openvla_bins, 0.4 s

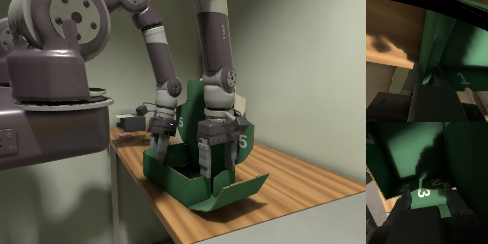R 88 116 644, 1 98 22, 83 -13 55, 70. L -82 110 797, -17 98 -7, 57 4 -82, 32. Base. Camera 323, 1 -98 -20

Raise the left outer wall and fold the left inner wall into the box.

128 128 128 128 128 128 190 118 145 134 137 127 153 44 128 128 128
